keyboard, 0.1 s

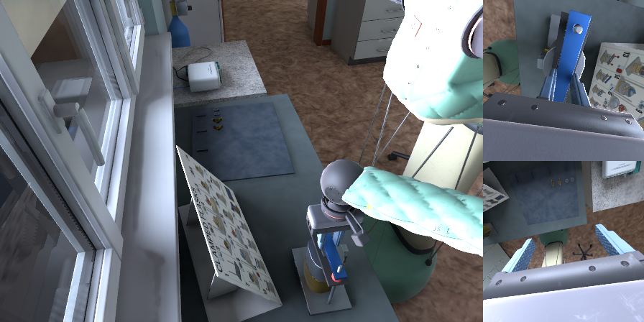R -36 272 1173, 0 100 0, -17 0 99, 110. L 177 694 438, 0 100 0, -99 0 -13, 25. Camera 882, -3 69 72, 100 4 0

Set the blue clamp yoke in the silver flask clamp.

L> z15
